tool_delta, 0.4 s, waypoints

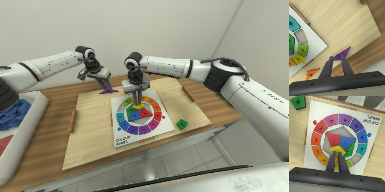R -39 451 353, 1 100 0, -94 0 -35, 12. L -249 449 475, 5 98 18, -97 0 26, 32. Base. Camera 524, 0 74 67, 100 0 0

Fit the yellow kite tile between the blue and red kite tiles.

R501503518499500495488 L483517508492497466500 B500500500
